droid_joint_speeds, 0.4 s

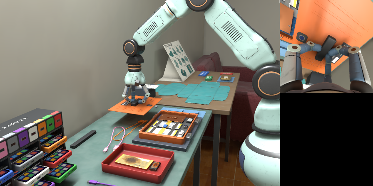R joints 8 25 93 2 51 -9, 503 -72 79, 1 0 -100, 100 -1 1, 16, tips 0 -22 133, 7 11 128, -7 11 129. Torso joints 192. Base. Camera 43 994 445, 37 -89 -26, -93 -37 -3

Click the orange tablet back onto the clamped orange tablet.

[-0.13, -0.44, 0.79, -0.02, -0.33, 0.14, 0.99, 0.000, 0.000, 0.000, 0.000, 0.000, 0.000, 0.000, 0.000, 0.000, 0.000, 0.000, 0.000, 0.000]
